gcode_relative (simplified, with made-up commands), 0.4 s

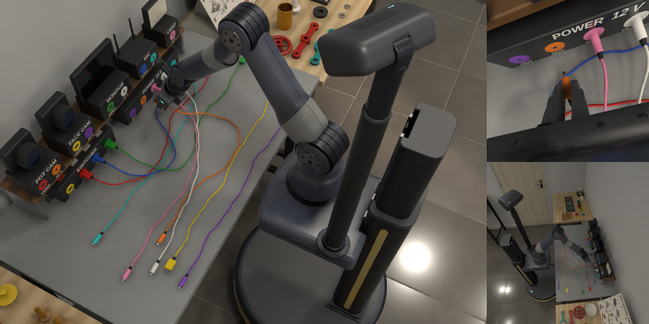R 620 -59 50, 50 -1 -87, -2 -100 0, 11. Base. Camera -123 783 1320, 26 -50 -83, -88 -47 0

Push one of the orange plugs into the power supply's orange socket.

G91 G1 X29.7 Y4.5 Z-10.0 A0.1 B-0.1 C0.7 S0.0
